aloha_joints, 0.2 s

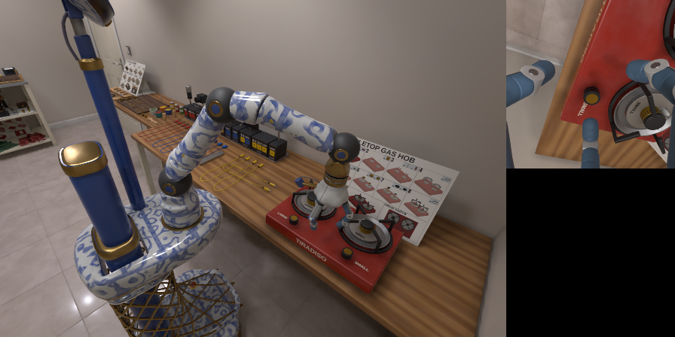R joints 47 28 -14 79 10 75 -62, 352 -412 200, 3 4 -100, 100 1 3, 73, tips 0 -44 147, 39 22 147, -39 22 146. Torso joints 528. Base. Camera -139 -696 731, 51 66 -56, 80 -60 1
[0.812, 0.491, -0.243, 1.382, 0.168, 1.301, -1.087, 0.51, 0.000, -0.044, 0.147, 0.039, 0.022, 0.147, -0.039, 0.022, 0.146, 0.528, 0.000, 0.000, 0.000]

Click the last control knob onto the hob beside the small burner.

done
